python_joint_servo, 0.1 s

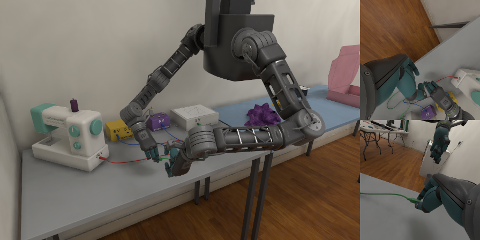R joints 44 4 -68 68 81 -62 -42, 418 152 880, -26 7 -96, -3 100 8, 0, tips 15 35 124, 16 53 125, 7 44 63, -10 43 56. L joints -12 47 8 107 87 -80 102, 429 305 981, 17 -97 -19, -5 -20 98, 15, tips 17 -26 106, 17 -68 108, 6 -43 74, -10 -41 66. Torso joints 456. Base. Camera 658 990 1443, -35 -85 -40, -93 38 1
right.servo_j([0.773, 0.074, -1.191, 1.185, 1.409, -1.082, -0.737])
right.gripper.move(0.000)
right.move_thumb(0.015, 0.035, 0.124)
right.move_index(0.016, 0.053, 0.125)
right.move_middle(0.007, 0.044, 0.063)
right.move_ring(-0.010, 0.043, 0.056)
left.servo_j([-0.212, 0.817, 0.144, 1.861, 1.522, -1.399, 1.779])
left.gripper.move(0.015)
left.move_thumb(0.017, -0.026, 0.106)
left.move_index(0.017, -0.068, 0.108)
left.move_middle(0.006, -0.043, 0.074)
left.move_ring(-0.010, -0.041, 0.066)
torso.move(0.456)
base.move(0.000, 0.000, 0.000)

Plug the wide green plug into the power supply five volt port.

right.servo_j([0.759, 0.119, -1.121, 1.243, 1.388, -0.985, -0.632])
right.move_thumb(0.018, 0.051, 0.119)
right.move_index(0.019, 0.039, 0.119)
right.move_middle(0.007, 0.045, 0.063)
right.move_ring(-0.010, 0.042, 0.057)
left.servo_j([-0.151, 0.758, 0.008, 1.888, 1.419, -1.335, 1.854])
left.move_thumb(0.017, -0.025, 0.106)
left.move_middle(0.006, -0.044, 0.074)
